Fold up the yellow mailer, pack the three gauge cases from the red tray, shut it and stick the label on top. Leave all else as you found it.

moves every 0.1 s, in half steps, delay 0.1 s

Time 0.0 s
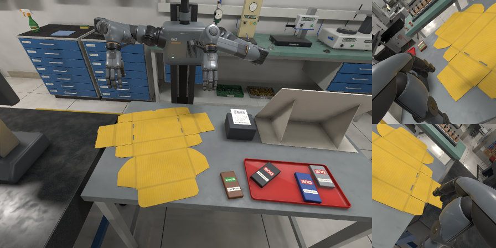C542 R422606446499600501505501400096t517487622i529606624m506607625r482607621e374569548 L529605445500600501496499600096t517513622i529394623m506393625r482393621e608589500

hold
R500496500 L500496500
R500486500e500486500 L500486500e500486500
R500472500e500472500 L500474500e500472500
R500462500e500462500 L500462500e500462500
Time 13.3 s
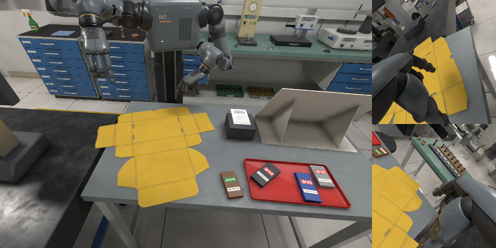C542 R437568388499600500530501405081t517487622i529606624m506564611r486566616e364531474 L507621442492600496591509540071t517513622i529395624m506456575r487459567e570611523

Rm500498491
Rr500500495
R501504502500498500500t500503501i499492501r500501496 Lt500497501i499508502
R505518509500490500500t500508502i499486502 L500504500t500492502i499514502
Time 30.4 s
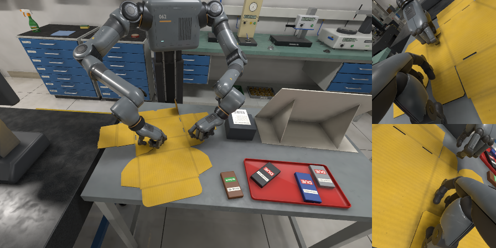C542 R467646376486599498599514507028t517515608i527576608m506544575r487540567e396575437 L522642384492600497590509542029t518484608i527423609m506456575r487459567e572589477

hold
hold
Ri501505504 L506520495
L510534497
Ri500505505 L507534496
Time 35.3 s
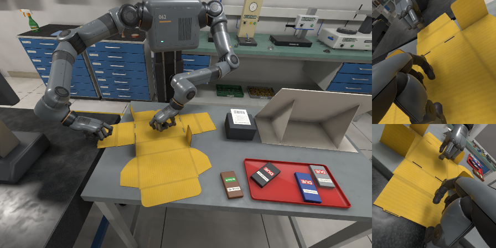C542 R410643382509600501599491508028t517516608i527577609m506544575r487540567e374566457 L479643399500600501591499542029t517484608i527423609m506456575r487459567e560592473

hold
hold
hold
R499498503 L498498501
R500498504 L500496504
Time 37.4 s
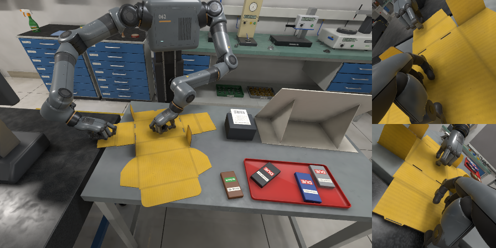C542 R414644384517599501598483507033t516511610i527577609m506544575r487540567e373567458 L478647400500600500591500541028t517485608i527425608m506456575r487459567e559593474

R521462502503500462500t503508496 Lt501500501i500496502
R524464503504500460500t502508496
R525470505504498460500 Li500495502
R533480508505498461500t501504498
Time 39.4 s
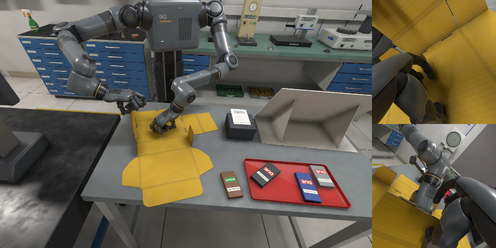C542 R451611394535594502593465507029t517515608i527577609m506544575r487539568e369559461 L479647399499600500591501541029t518484608i527423608m506456575r487459567e559593474

R466458482498502526500
R490488451488506524500r500501499 Lt500502502
R521512422478510523500t500499500
R539522406474512520500
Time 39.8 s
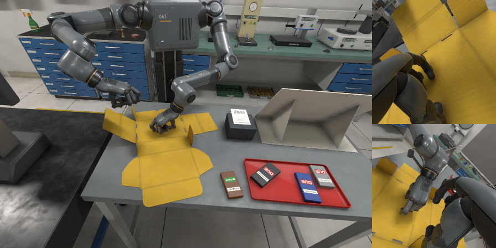C542 R447604387516599495599484506027t518517607i527577609m506544575r487540567e369549459 L478647399499600500591501541029t518484608i527423609m506456575r487459567e559593474

R542528406473510518500 Li501493503
R537542423477508516500
R526558442481508512500
R515578463488504506500e523534484
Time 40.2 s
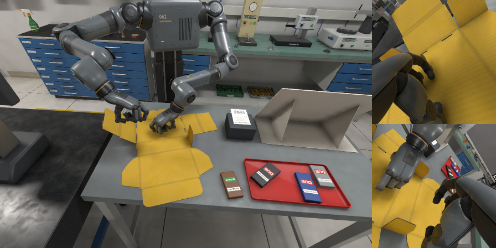C542 R455611369502598478600498500028t518516607i527577609m506544575r487540566e377557448 L478647399499600500591501541029t518484608i527423609m506456575r487459567e559593474

R506590481495502503500e517534494
R501576493
R499554498
R499528498
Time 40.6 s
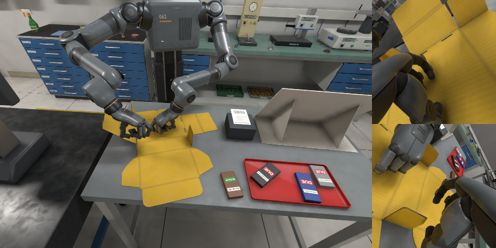C542 R456626365500597474600500498028t518516607i527577609m506544575r487540566e381565446 L478647399499600500591501541029t518484608i527423609m506456575r487459567e559593474

Lt499502502
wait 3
R497504495
R498504492
Li500494503
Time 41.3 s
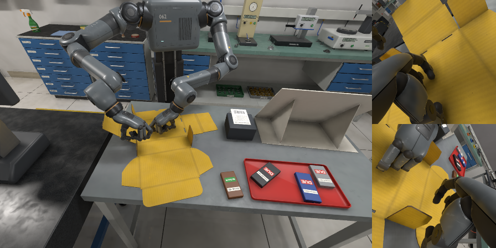C542 R456629365500597474600500499028t518516607i527577609m506544575r487540566e382566446 L478647399499600500591501541029t518484608i527423609m506456575r487459567e559593474

R500504496
hold
hold
R505512497t500502500i500498500
R510522497t500505500i500495500
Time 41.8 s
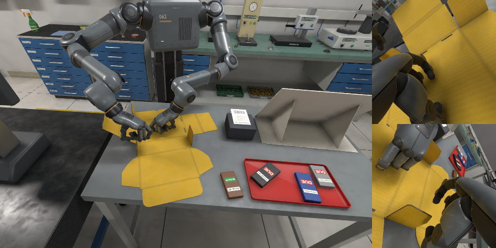C542 R456629365500597474600500499028t518516607i527577609m506544575r487540566e382566446 L478647399499600500591501541029t517484608i527423609m506456575r487459567e559593474

R508528498500502500500
R501528497t499504500i499495500
R498522496i500495500
R498514496t500502500i500495500
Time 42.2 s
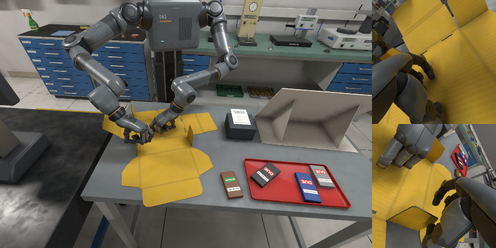C542 R457633365499597474600500498022t518520607i526572609m506544575r487540566e383569445 L478647399499600500591501541029t517484608i527423609m506456575r487459567e559593474

Rt500502500i499495500
Rt500503500i499495500
Rt500503500i500495500 Lt499502503
Rt500503500i500495500
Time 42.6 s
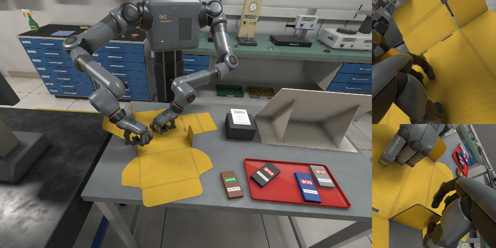C542 R457635365499597474600500498015t517523608i526566609m506544575r487540566e384569446 L478647399499600500591501541029t517484608i527423609m506456575r487459567e559593474

Rt500503500i500495500
Rt500504500i500495500
R500504496t500504500i500495500
Rt500504500i500495500
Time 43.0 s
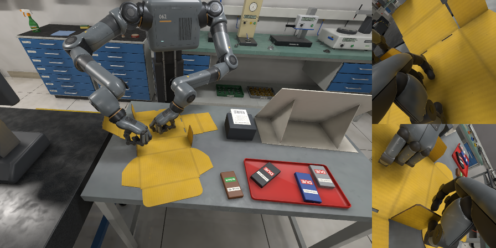C542 R457635365499597474600500498008t517527608i525559609m506544575r487540566e384569446 L478647400499600500591501541029t517484608i527423609m506456575r487459567e559593474

Rt500504500i500495500 Li500495503
Ri500495500 Lt498503502
Rt500504500i500495500
Rt500505500
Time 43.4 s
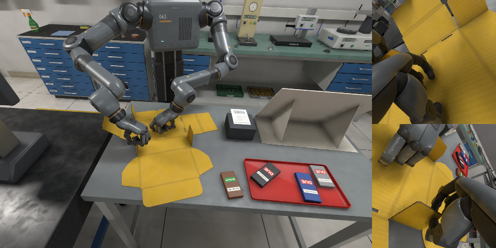C542 R457635365499597474600500498000t517532608i524553609m506544575r487540566e384570445 L478647400499600500591501541029t517484608i527423609m506456575r487459567e559593474

Rt500505500
R501502497t500500499i500499499
R498494505t501507496i499492495m500500499r500500499
R492486515t502514492i499486489m500500497r500500497
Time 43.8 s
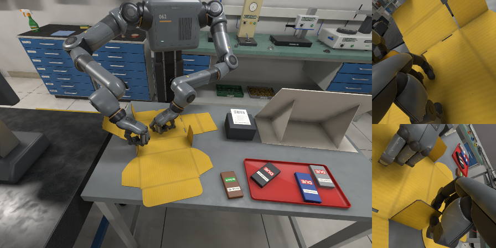C542 R457635365499597474600500498000t517535608i524551610m506544575r487540566e384570445 L478647399499600500591501541029t517485608i527423609m506456575r487459567e559593474

R484478531500502500500t504520489i499482486
R480476544i499484486m500500497r500500497
R477486557502502499500t505521488i499482485m500500497r500500497
R475498565502504499500m500500497r500500497
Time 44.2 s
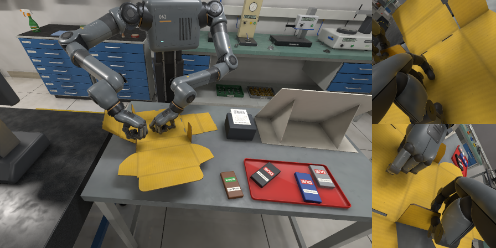C542 R454631371499596473600500497000t516536608i524549609m506544572r487540563e378565450 L478647400499600500591501541029t517485608i527423609m506456575r487459567e559593474

R477514568503504501500m500500497r500500497
R478530566m500500497r500500497 Lt499502502i500494502
R481542555504502500500 Lt499502502
R485544541t507520489i499481483m500500497r500501498e488490520
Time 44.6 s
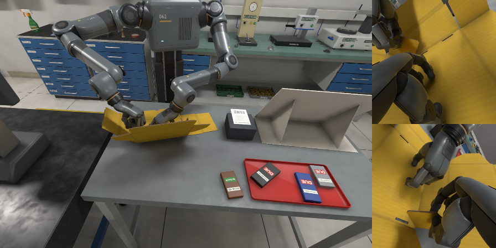C542 R450631385499596472600499494000t515537607i524549609m506544568r487540560e370557459 L478647400499600500591501541029t517484608i527423609m506456575r487459567e559593474

R490540525504502503500e494496510
R496530509 Lt500502502
R496522500m500501498r500501499
hold
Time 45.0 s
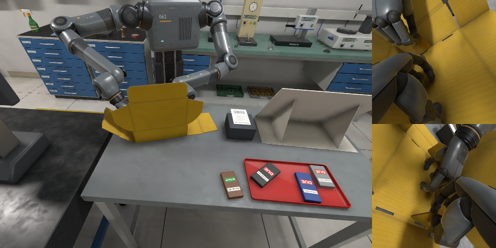C542 R449635392499596473600499493000t516536607i524550609m506544565r487541558e368555462 L478647400499600500591501541029t517484608i527422609m506456575r487459567e559593474

Lt500503502i500496502
R497516495
R498514492t504515493i499485488r500501499
R502500477503498501500t501505498i499494497r500501500
R505486457503496501500t500499500i500501500r500499500
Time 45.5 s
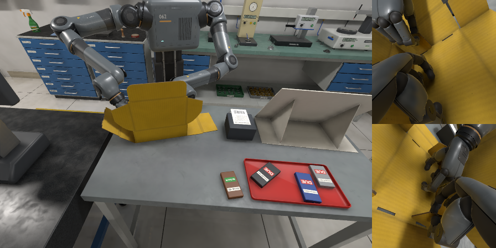C542 R449635392499596473600499493000t516536607i524550609m506545564r487542557e368555462 L478647400499600500591501541029t517484608i527422609m506456575r487459567e559593474

R509482444t500499500r500499501 Li500497502
R512486440t500498500i500502501
R509492452t500498500i500503501
R504498469t501493502i501508500m500499502r500500501 Lt500503502
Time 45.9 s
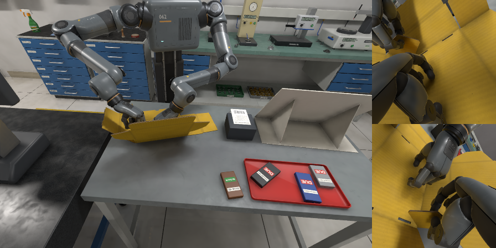C542 R451631382499597474600500495000t516534607i524551609m506545564r487542557e371558457 L478647400499600500591501541029t517485608i527422609m506456575r487459567e559593474

R502500483t501489501i501515499m500499505r500499505
R502498490t501485500i502518499m500500506r500499505
R501478493504498500500t501487501i502516500m500500506r500499506
R499456494509496500500m500500506r500499505
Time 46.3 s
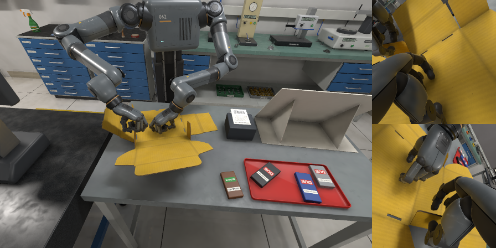C542 R451630378499597474600500495014t517524608i526565609m506544568r487541561e373560455 L478647400499600500591501541029t517485608i527423609m506456575r487459567e559593474

R500446496512496501500t500498500m500499505
R501450497513496500500t500501499r500500502
R500468496t500502499 Lt501502502
hold
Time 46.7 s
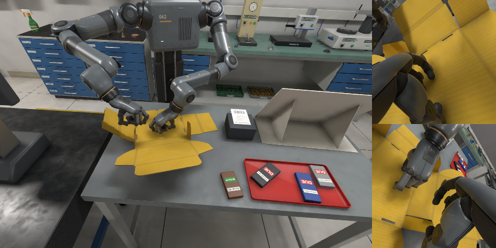C542 R451619379500598481600500497025t517517608i526574609m506544574r487540566e373556453 L478647400499600500591501541029t517485608i527423609m506456575r487459567e559593474

R502502495
R503504496
hold
Rt500499503i500503505m500500505r500500501
